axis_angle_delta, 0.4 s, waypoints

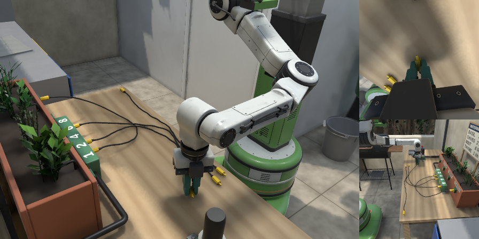R 714 320 29, 0 0 -100, 90 -43 0, 13. Base. Camera 1109 761 613, -52 -67 -53, -80 59 5

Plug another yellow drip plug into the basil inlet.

position: 2.7 -1.9 8.8; rotation: 0.00 0.00 -1.00 25.1; gripper: 0.0
base: 0.0 0.0 0.0
